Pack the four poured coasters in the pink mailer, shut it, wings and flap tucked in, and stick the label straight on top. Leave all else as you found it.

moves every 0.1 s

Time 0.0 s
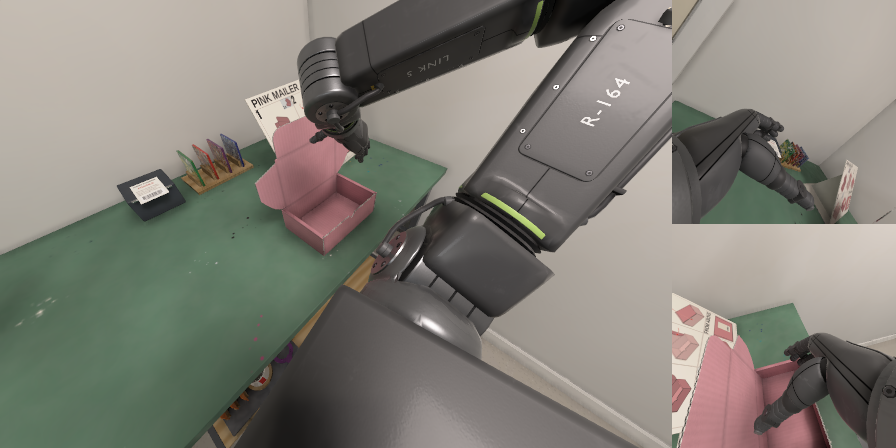C548 R500558362457571556590531531081t513490603i518589604m503590605r489590602l476588586e564496311 L378559287565503576576506435080t513510603i518411604m503411605r489410602l476412586e408600190 E442547

R501499499 L501499499
R501498499 L501498499
R501493499e499494501 L501493499e500494501
R501487499e499487501 L501487499e500487501
R501479499e499479501 L500479499e500479501
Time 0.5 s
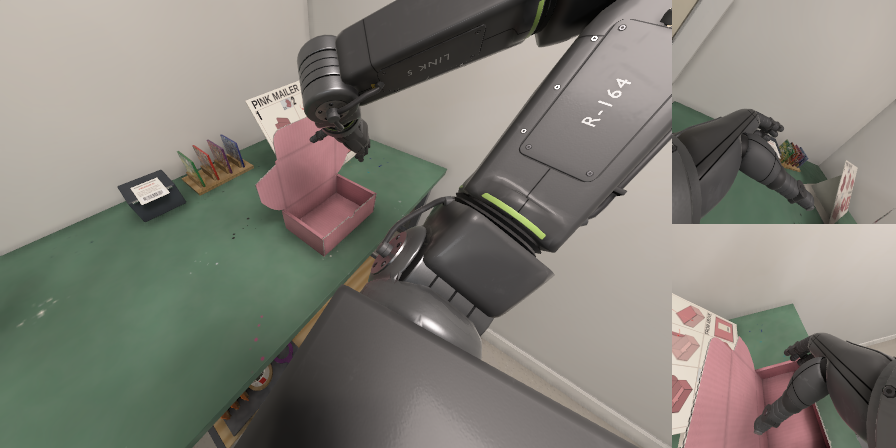C548 R500558362457571556590531531081t513490603i518589604m503590605r489590602l476588586e565496311 L378558287565503576576506435080t513510603i518411604m503411605r489410602l476412586e408600190 E442547

R501473499e499475500 L501473499e499474500
R501467499e500473498 L501467499e498470501
R500468499e500472499 L501468499e498471501
R500470499e499473500 L500470499e499472501
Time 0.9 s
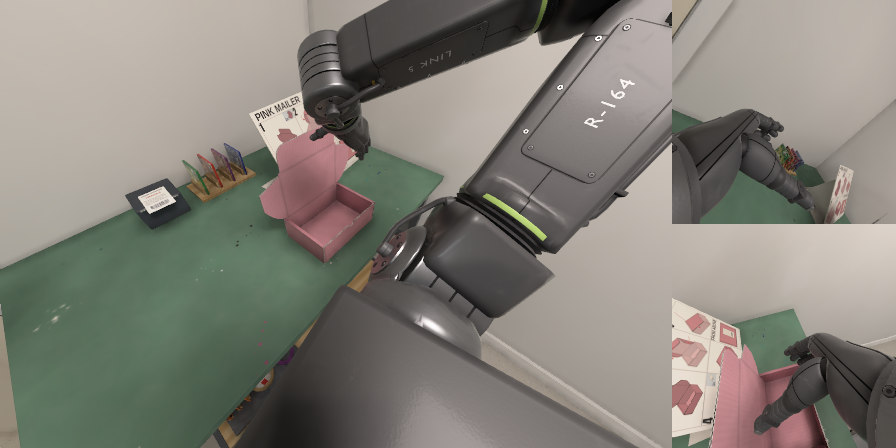C548 R500557362457571556590531531081t513490603i518589604m503590605r489590602l476588586e565496310 L378557287565503576576506435080t513510603i518411604m503411605r489410602l476412586e407600190 E442547

R500472499e499473501 L500472499e500473501
R501472499e499473501 L500472499e500473501
R501472499e499473501 L501472499e500473500
R501474498e499473501 L501474498e501474500
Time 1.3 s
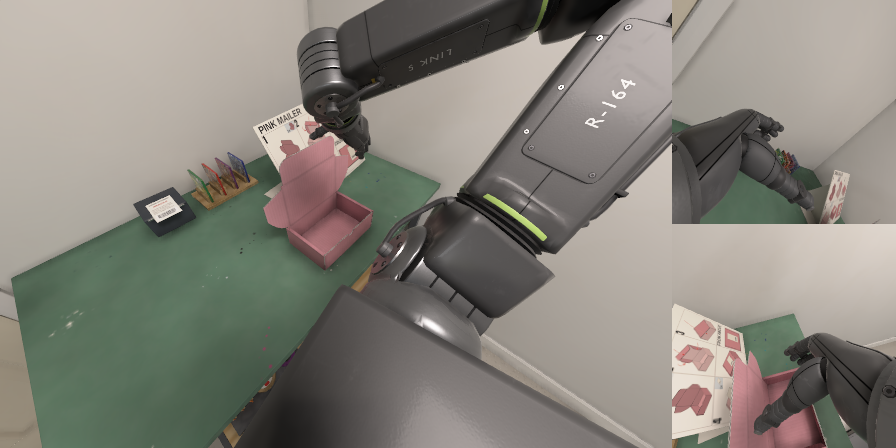C548 R500556362457571556590531531081t513490603i518589604m503590605r489590602l476588586e565496310 L378557287565503576576506435080t513510603i518411604m503411605r489410602l476412586e407599190 E442547

R501474498e499473501 L501474498e500474500
R500473499e499473501 L501473499e500474500
R500473499e499474501 L501473499e500473501
R501473499e499474501 L501473499e500474501
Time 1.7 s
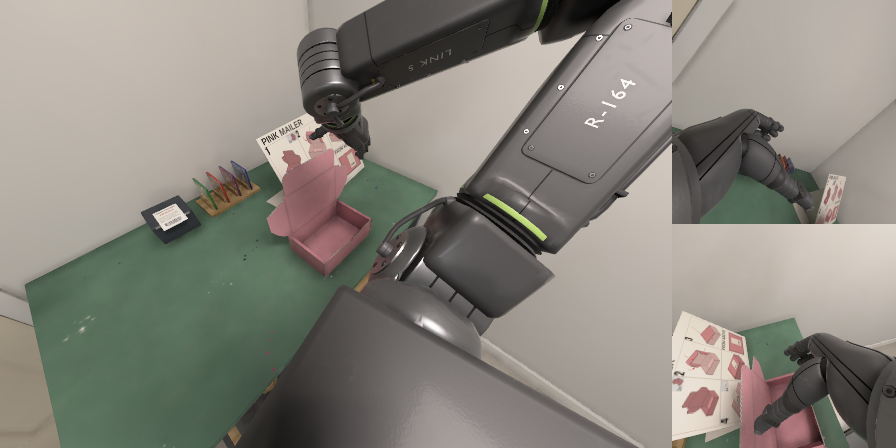C548 R500556362457571556590531531081t513490603i518589604m503590605r489590602l476588586e565496310 L378557287565503576576506435080t513510603i518411604m503411605r489410602l476412586e407599190 E442547

R501474499e499474501 L501474499e500474501
R501474499e499474501 L501474499e500474500
R501474499e499474501 L501474499e500474500
R501474499e499474501 L500474499e500474500
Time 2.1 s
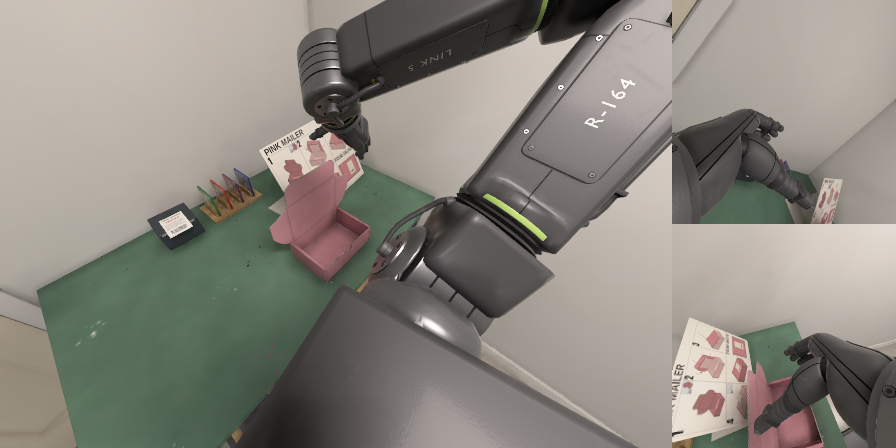C548 R500557362457571556590531531081t513490603i518589604m503590605r489590602l476588586e565496310 L378557287565503576576506435080t513510603i518411604m503411605r489410602l476412586e407599190 E442547

R501477499e498474503 L500477499e502476500
R501483498e497477504 L501483499e503481500
hold
hold
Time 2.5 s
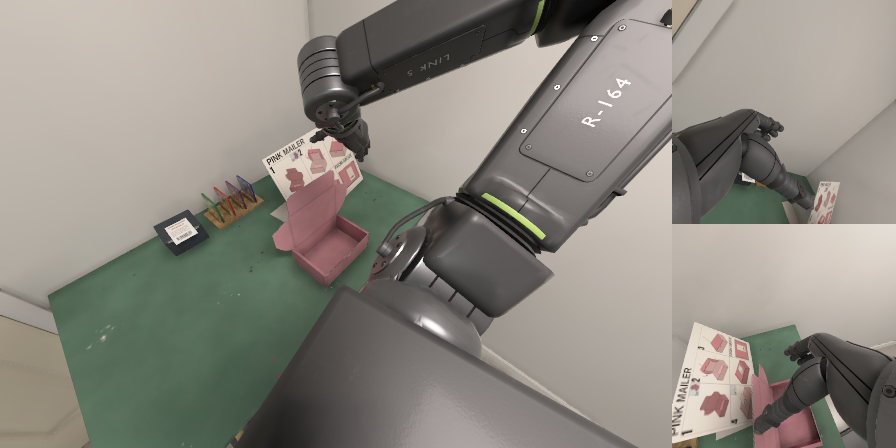C548 R500558362457571556590531531081t513490603i518589604m503590605r489590602l476588586e564496311 L378559287565503576576506435080t513510603i518411604m503411605r489410602l476412586e408600190 E442547

hold
hold
B501500504
B505498517
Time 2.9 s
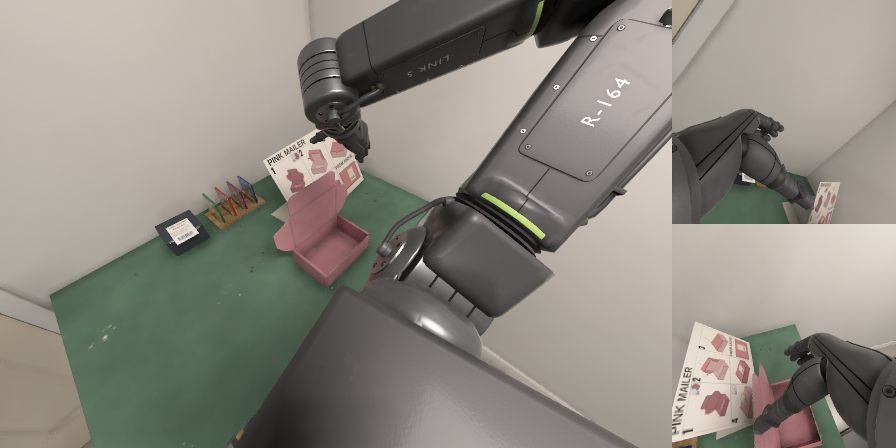C548 R500558362457571556590531531081t513490603i518589604m503590605r489590602l476588586e565496310 L378559287565503576576506435080t513510603i518411604m503411605r489410602l476412586e408600191 E442547

R500499499 L500499498 B510496535
B515495552
B519494562
B520494566
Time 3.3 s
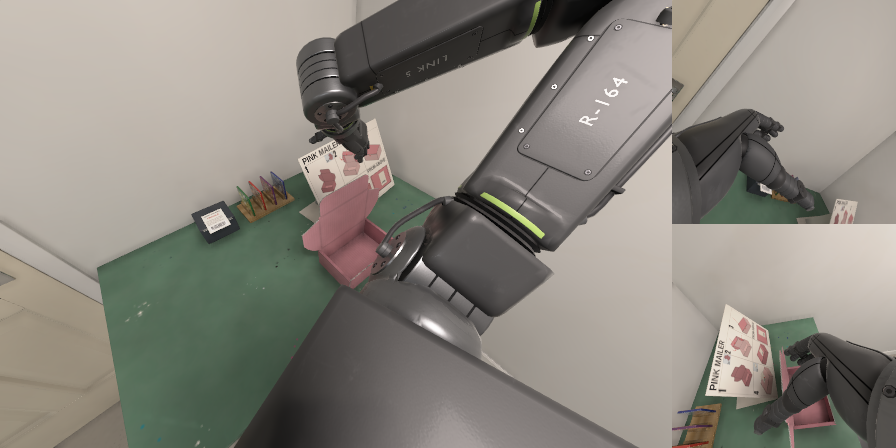C548 R499558362457571556590531531081t513490603i518589604m503590605r489590602l476588586e567496309 L378559287565503576576506435080t513510603i518411604m503411605r489410602l476412586e408600192 E442547

B519494564
B516495556
B512496542
B507498523
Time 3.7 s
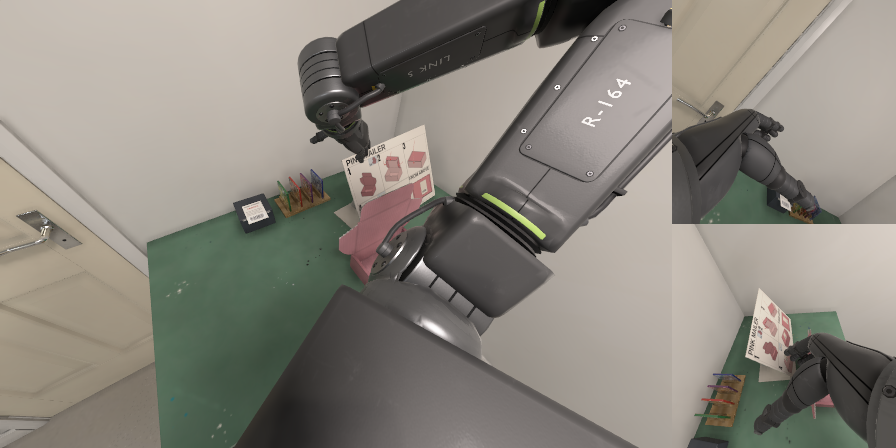C548 R500558361457571556590530531081t513490603i518589604m503590605r489590602l476588586e566496309 L379559287565503576576506435080t513510603i518411604m503411605r489410602l476412586e409600190 E442547

hold
hold
hold
hold
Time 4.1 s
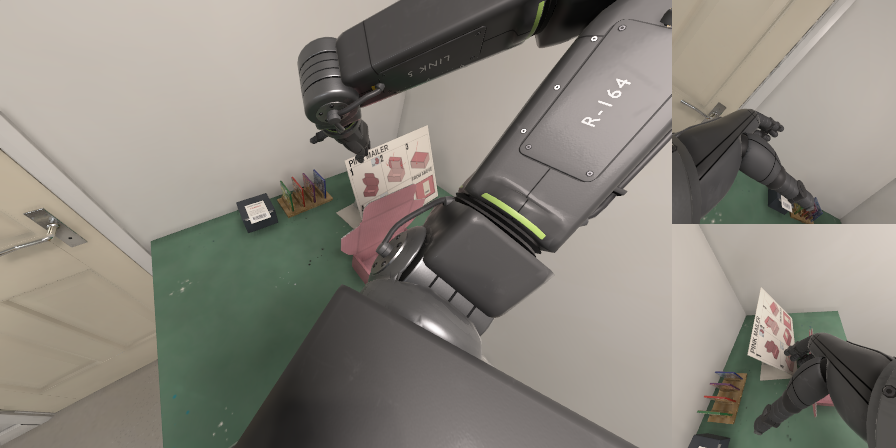C548 R500558362457571556590531531081t513490603i518589604m503590605r489590602l476588586e564496311 L378558287565503576576506435080t513510603i518411604m503411605r489410602l476412586e408600190 E442547

hold
hold
hold
hold
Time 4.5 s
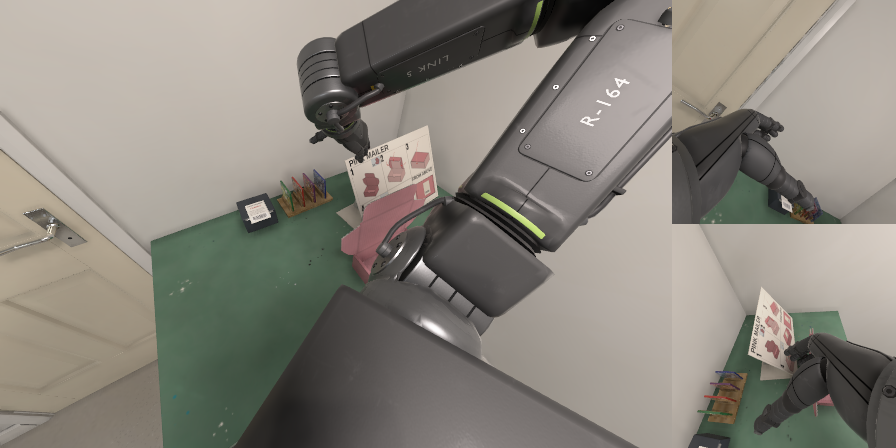C548 R500558362457571556590531531081t513490603i518589604m503590605r489590602l476588586e564496311 L378559287565503576576506435080t513510603i518411604m503411605r489410602l476412586e408600190 E442547

hold
R499500499500500502500
R493501501499501506500
R485503503497503513500
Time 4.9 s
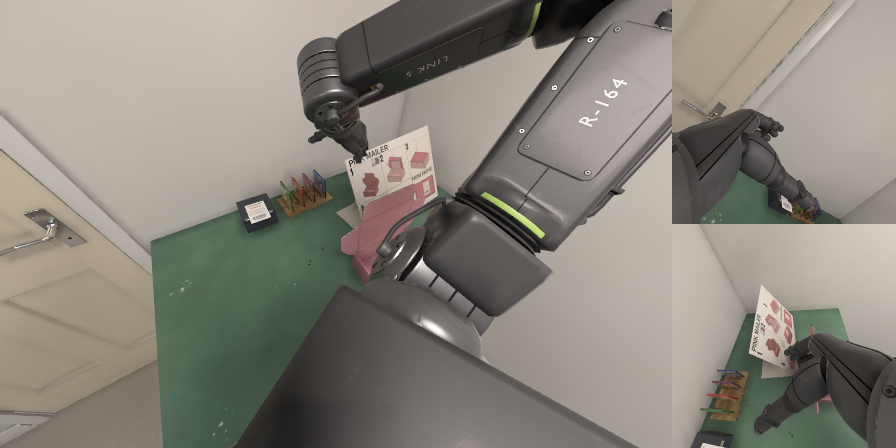C548 R498559362455569556589534530081t513490603i518589604m503590605r489590602l476588586e564497311 L378559287565503576576506435080t513510603i518411604m503411605r489410602l476412586e408600190 E442547

R476504504494505521500
R468505506491508529500e503523528
R460505507488511536500e504530535
R453505508484515542500e503539541
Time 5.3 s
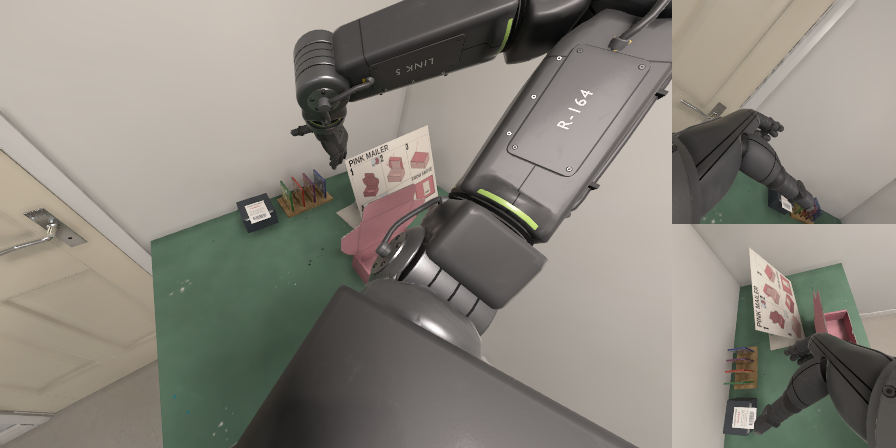C548 R487560364439557555575564516081t513490603i518589604m503590605r489590602l476588586e565503319 L378559287565503576576506435080t513510603i518411604m503411605r489410602l476412586e408600190 E442547

R446504508478518548500e501546543
R441501508471522553500e498555545
R439498509464526557500e495563545
R438495510455530559500e491572544
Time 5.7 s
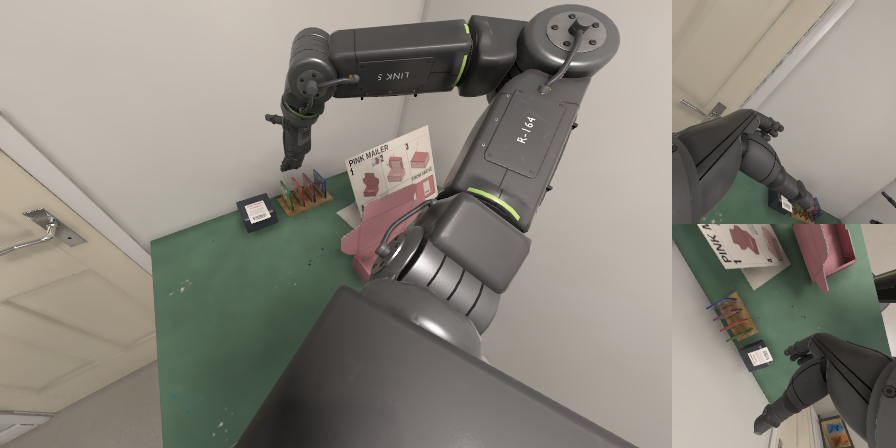C548 R467560367426535558524594474081t513490603i518589604m503590605r490590602l476588586e565519334 L378559287565503576576506435080t513510603i518411604m503411605r489410602l476412586e408600190 E442547

R439492512446532559500e486581541
R442491515437533558500e478587536
R445491519429533557500e473592528
R450494524421532555500e468594519
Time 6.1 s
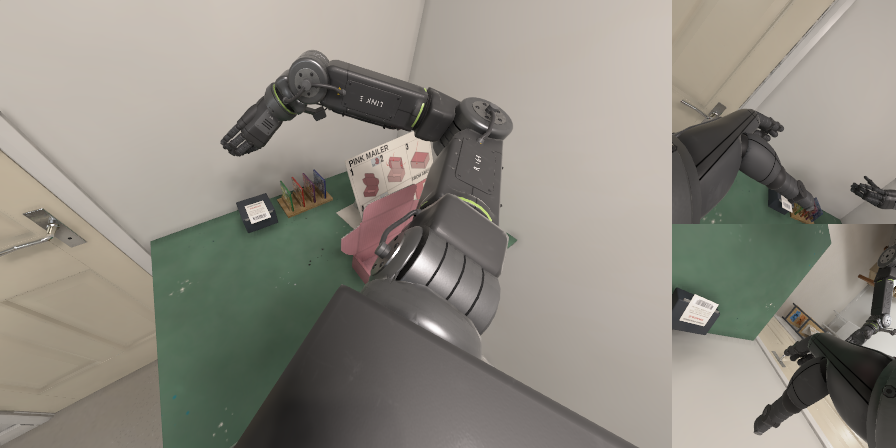C548 R447558373429532563452544424081t513490603i518589604m503590605r490590602l476588586e559547346 L378559287565503576576506435080t513510603i518411604m503411605r489410602l476412586e408600190 E442547

R455498529414529553500e462597509
R461505535410526551500e456596499
R467512541408522551500e452593489
R474520549412521552500e448590478
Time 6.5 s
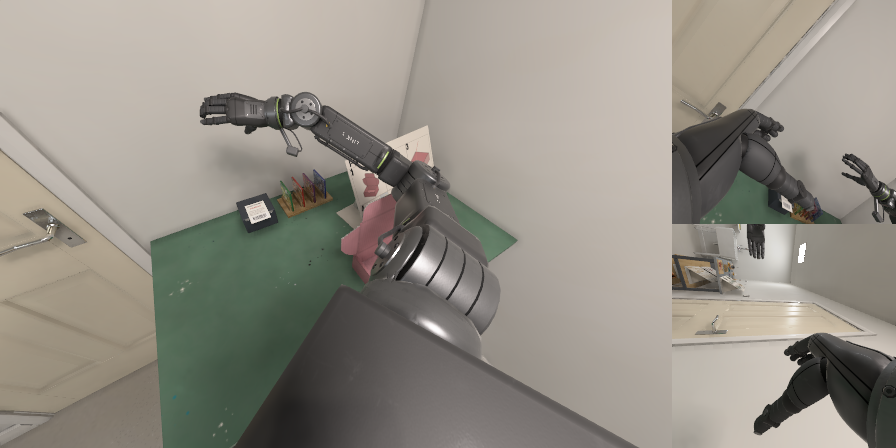C548 R434560385422546543437436455081t513490603i518589604m503590605r490590602l476588586e546577347 L378559287565503576576506435080t513510603i518411604m503411605r489410602l476412586e408600190 E442547

R483527559419523555500e445583470
R494536568430530556500e442574462
R501498498500500500500
hold
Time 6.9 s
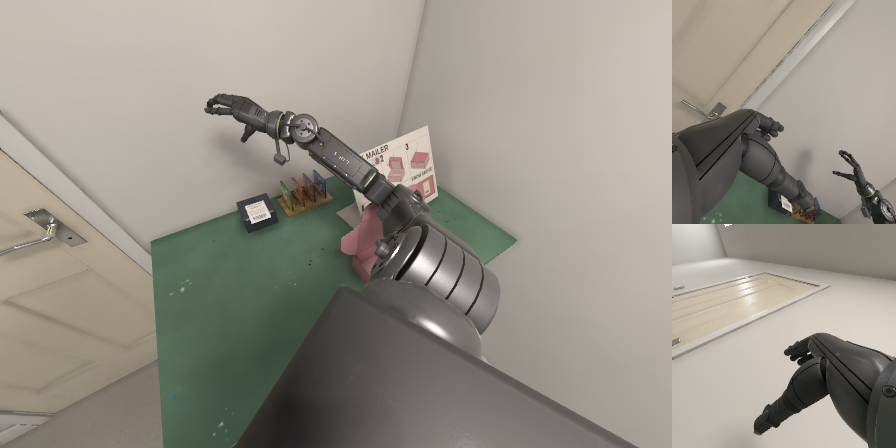C548 R432562391417543535449415484081t513490603i518589604m503590605r489590602l476588586e538590344 L378559287565503576576506435080t513510603i518411604m503411605r489410602l476412586e408601190 E442547

hold
hold
hold
R504480493t500501500i500499500m500499500r500499500l500499500
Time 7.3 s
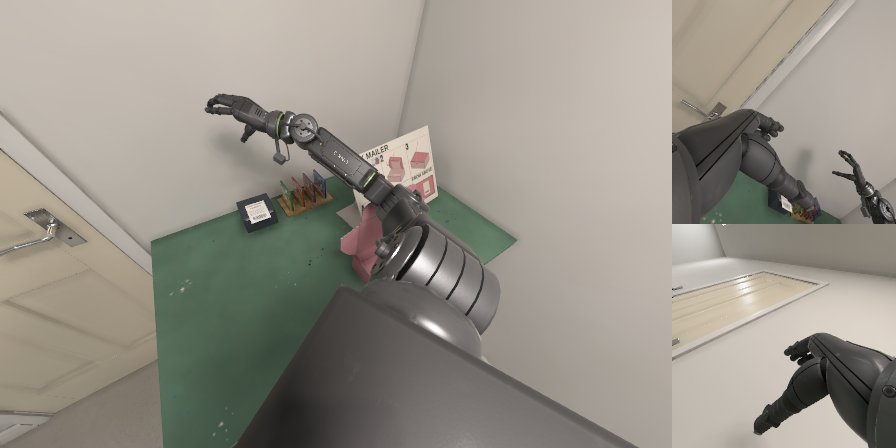C548 R431562391417543535450415485081t513490603i518589604m503590605r489590602l476588586e538590344 L378559287565503576576506435080t513510603i518411604m503411605r489410602l476412586e408600190 E442547

R509461486t500506501i500494501m500493500r500493500l500495503
R517452475t500511501i500489501m500488500r500488500l500492504
R525457464t500515501i500486501m500488500r500488500e549440505
R527467456t500513500i500488500m500488500r500488500l501492503e551444497
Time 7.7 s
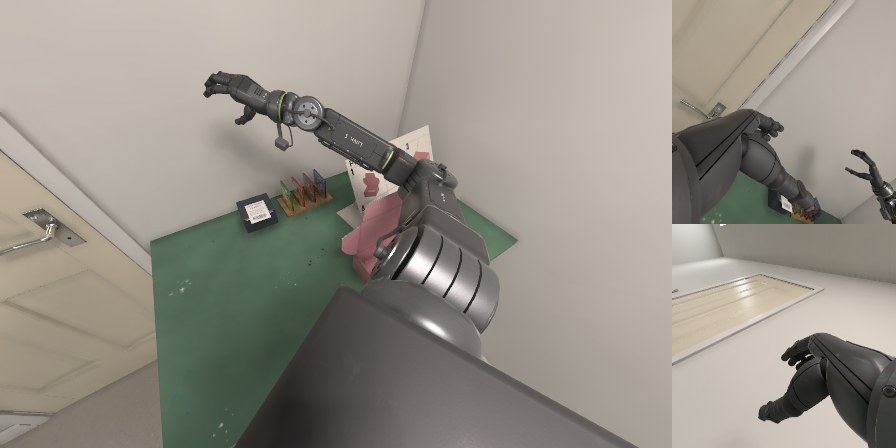C548 R438548383417543536449415485061t513503605i518575606m503577605r490577602l477580590e549576347 L378559287565503576576506435080t513510603i518411604m503411605r489410602l476412586e408600189 E442547

R525473451t500512500i500489500m500488500r500488500l500492502e535474492
R518481458t500512500i500489500m500488500r500488500l500488502e516506491
R511488474t500505500i500495500m500493500r500495500
Rt500504500i500495500m500495500r500495500l500495500
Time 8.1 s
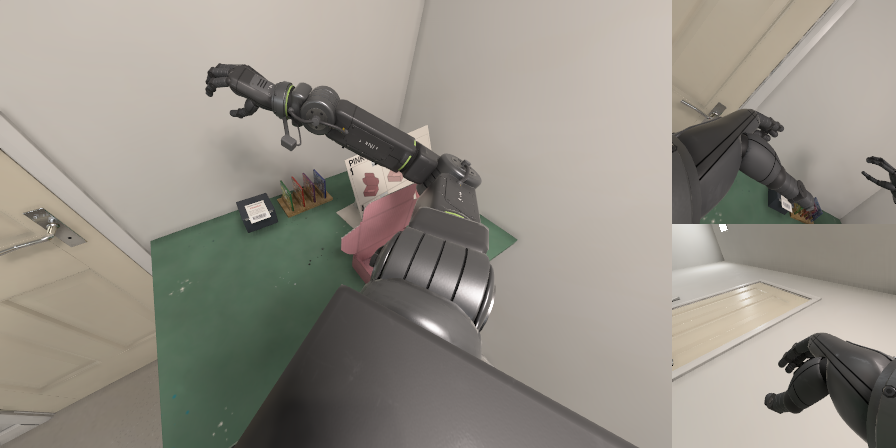C548 R443542372417543535449415484038t513514605i518565606m503565605r490565602l477568592e557571345 L378558287565503576576506435080t513510603i518411604m503411605r489410602l476412586e408600190 E442547

Rt500503500i500497500m500496500l500496500
Rt500504499i500496499m500498499r500497500l500496500
R502499498t501518496i500489498m500495499
Rt500503500i500498500m500499500l500499500
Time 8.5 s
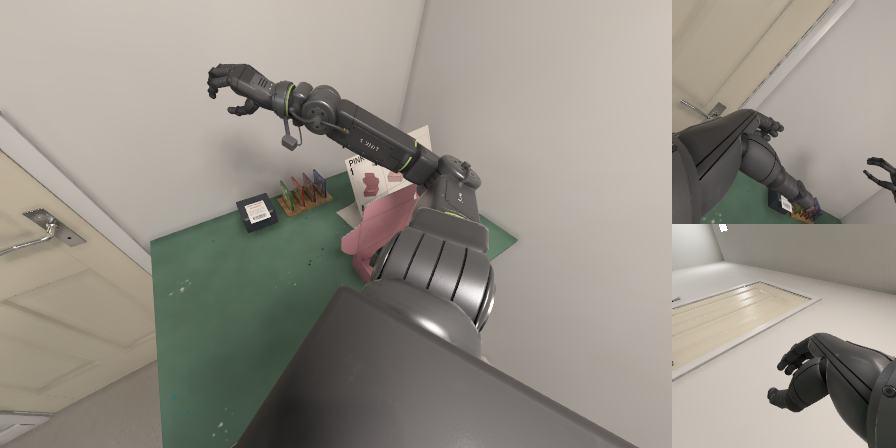C548 R443542372417543535449415484021t513525603i518556604m503560605r490562602l477563592e558572344 L378558287565503576576506435080t513510603i518411604m503411605r489410602l476412586e408600190 E442547

R502498497499499502500t500496501i500503501m500500501
R503496493497498505500
R507492488494496511500m500501500e503513494
R513487485490494518500e504521490
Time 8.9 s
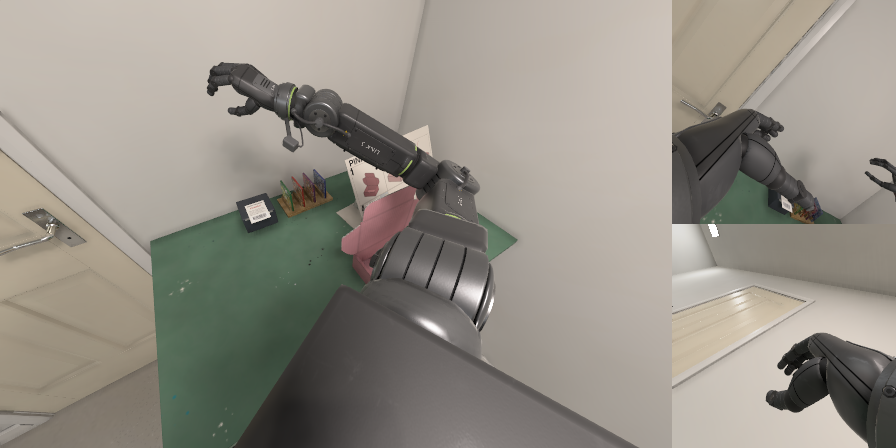C548 R444541369413538531456411487032t513517605i518561606m503561605r490562602l477564592e558575343 L378558287565503576576506435080t513510603i518411604m503411605r489410602l476412586e408600190 E442547

R523482486486494525500e507528485
R534479492481497531500e509535479
R547479502477502535500e512540472
R561484514472508537500e515542464
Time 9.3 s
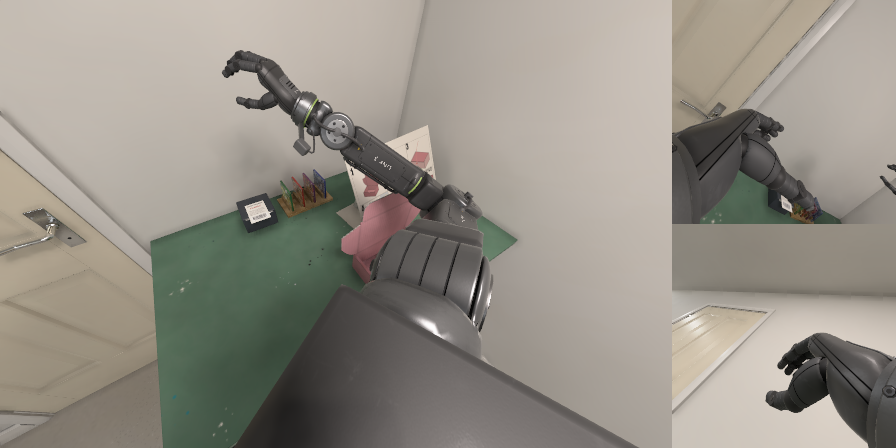C548 R456533368403511523490401507032t513517605i518562606m503561605r490562602l477564592e561585337 L378558287565503576576506435080t513510603i518411604m503411605r489410602l476412586e408600190 E442547

R573495526468515535500e518542457
R582510535464520530500e520540450
R586525538462524524500e521535446
R584539535461525517500e521528444
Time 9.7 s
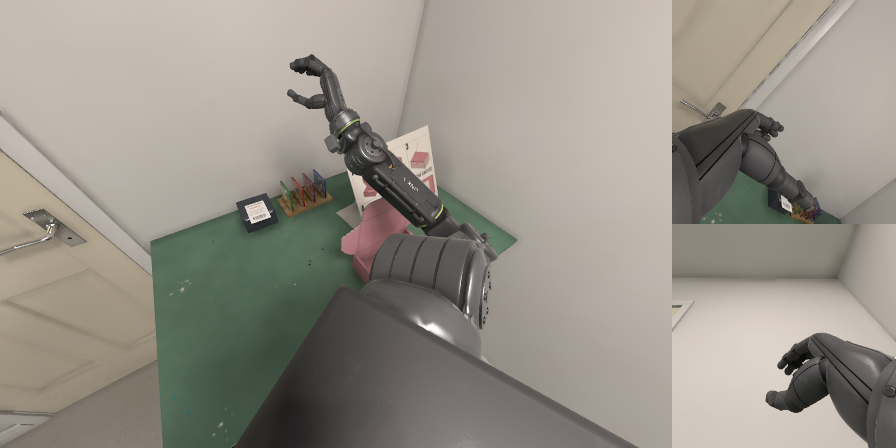C548 R482536380410493544528414543032t513517605i518562606m503561605r490562602l477564592e568598321 L378559287565503576576506435080t513510603i518411604m503411605r489410602l476412586e408600190 E442547

R578548527462524511500e521521445
R569552517464520506500e519515449
R557550507469516502500e516509454
R544542501474512499500e513505463
